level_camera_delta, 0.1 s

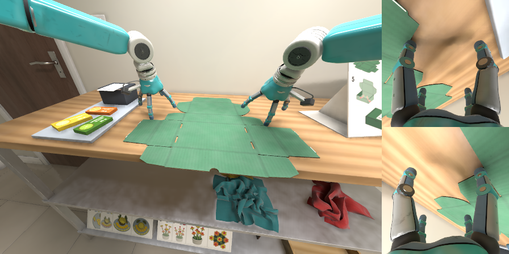R 273 186 446, 6 86 50, -99 -1 13, 126, tips 0 -73 123, 73 0 123, 0 72 123, -72 0 123. L -141 199 500, 4 94 34, -99 -1 13, 126, tips 0 73 123, 73 0 123, 0 -73 123, -73 0 123. Base. Head 12 32. Camera 235, 0 53 85, 100 0 0

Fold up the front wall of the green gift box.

R498476497498503502500t500500500i504500498m500500500r500500500 L499476498500499499500t500500500i502500499 B500500500
